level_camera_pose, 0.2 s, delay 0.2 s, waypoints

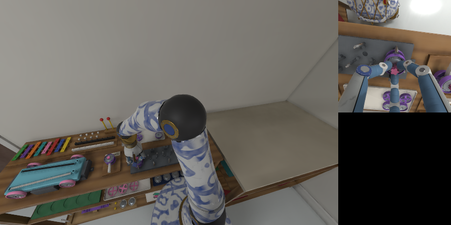R -182 620 307, 0 100 -1, -98 0 18, 16, tips 0 -15 146, 12 7 147, -17 10 146. Base. Camera 1485, 0 66 75, 100 0 0
R455655327500600499402500518016t500500500i500500500m500500500 B500500500

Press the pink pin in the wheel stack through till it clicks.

R455650327500600499402500518031t500492500i508505500m495502501 B500499500
